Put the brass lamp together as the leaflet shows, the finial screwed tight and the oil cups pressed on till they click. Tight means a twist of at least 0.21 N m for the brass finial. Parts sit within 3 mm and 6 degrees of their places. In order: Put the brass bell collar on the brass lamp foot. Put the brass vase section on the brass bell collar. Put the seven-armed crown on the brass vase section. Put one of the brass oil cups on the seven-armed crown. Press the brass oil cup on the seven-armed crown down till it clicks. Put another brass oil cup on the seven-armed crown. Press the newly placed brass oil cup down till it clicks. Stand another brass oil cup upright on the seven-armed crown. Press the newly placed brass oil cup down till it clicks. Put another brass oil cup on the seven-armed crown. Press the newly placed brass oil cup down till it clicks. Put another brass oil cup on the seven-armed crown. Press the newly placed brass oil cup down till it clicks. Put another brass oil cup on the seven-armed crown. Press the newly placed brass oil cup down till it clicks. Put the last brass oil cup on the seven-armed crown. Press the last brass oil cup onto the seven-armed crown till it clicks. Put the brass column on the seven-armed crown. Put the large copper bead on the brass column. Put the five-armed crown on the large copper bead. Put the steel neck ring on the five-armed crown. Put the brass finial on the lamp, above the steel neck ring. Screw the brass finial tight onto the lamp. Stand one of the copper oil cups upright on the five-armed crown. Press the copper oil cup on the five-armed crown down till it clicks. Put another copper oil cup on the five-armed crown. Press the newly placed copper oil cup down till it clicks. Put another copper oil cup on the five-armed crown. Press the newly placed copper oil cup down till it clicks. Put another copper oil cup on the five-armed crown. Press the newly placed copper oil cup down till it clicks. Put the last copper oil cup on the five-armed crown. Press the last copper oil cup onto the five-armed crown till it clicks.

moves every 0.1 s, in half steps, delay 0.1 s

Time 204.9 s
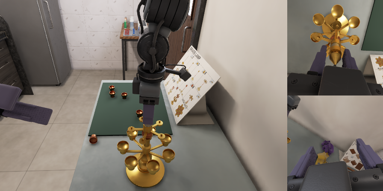C533 R460539301598517491508421439094e322528338 L504583350500600500489500599038e511486417

L501498498501400498500e500498496
L498500499500400500500e501496498
L500500500500402500500e500500500
L499502502500402500500e500500500
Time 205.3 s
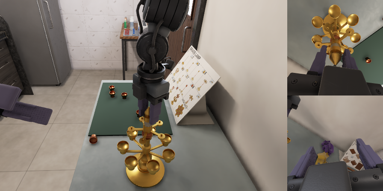C533 R460538301598517491508421439094e322529338 L504583350500600500423500563038e511486417

L500500500500400500500e500500500
L500498500500400500500e500500500
L500500500500424500500
L500500500500464500500
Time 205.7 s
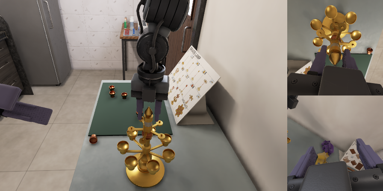C533 R460538301598517491508421439094e322528338 L504583350500600500400500499038e511487417

hold
L500500500
L500500500500502500478
hold
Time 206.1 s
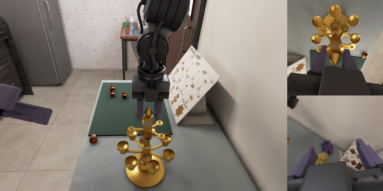C533 R460539301598517491508421439094e322528338 L504583350500600500400500495038e511487417

L500500500500500500500
hold
hold
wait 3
L500500500500542500504
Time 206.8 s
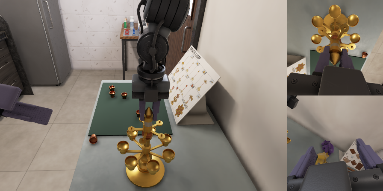C533 R460538301598517491508421439094e322528338 L504583350500600500400500495026e511487417

L500500500500584500500e506476492
L500500500500596500500
L500500500500596500500
L500500500500598500500
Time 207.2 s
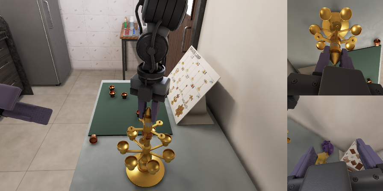C533 R460539301598517491508421439094e322528338 L504583350500600500415500552026e512482415

L500500500500598500500e504472487
L500500500500596500500
L501500498500598500500
L501500498500598500500
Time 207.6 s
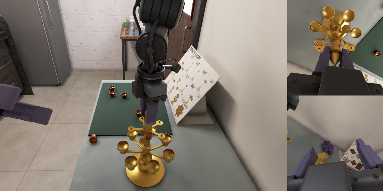C533 R460539301598517491508421439094e322528338 L504583350500600500483500599026e513477413

L501500498500596500500e501470483
L501500498500596500500
L501500498500598500500
L501500498500598500500
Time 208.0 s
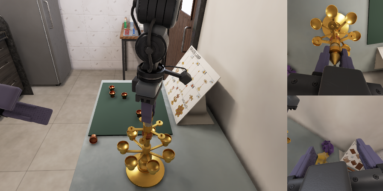C533 R460539301598517491508421439094e322529338 L504583350500600500547500588026e513470410

L501500498500598500500
L501500498500598500500e498486490
L501500498500596500500e499498497
L501500498500596500500e499498497
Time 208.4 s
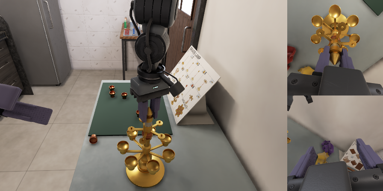C533 R460539301598517491508421439094e322528338 L504583350500600500595500532026e513467407

L501500498500598500500e500504500
L501500498500598500500e500500500
L501500498500592500500e500500500
L501500498500558500500
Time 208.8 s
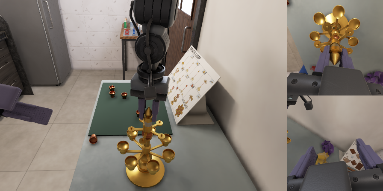C533 R460539301598517491508421439094e322529338 L504583350500600500592500461026e513467407

L500498500500522500504
hold
hold
hold
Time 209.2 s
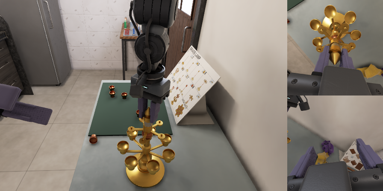C533 R460539301598517491508421439094e322529338 L504583350500600500584500446027e513467407

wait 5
L502496501
hold
hold
L502496501500528500500
L502496501500550500500e500494500
L501498498500536500500
L501498498500514500504
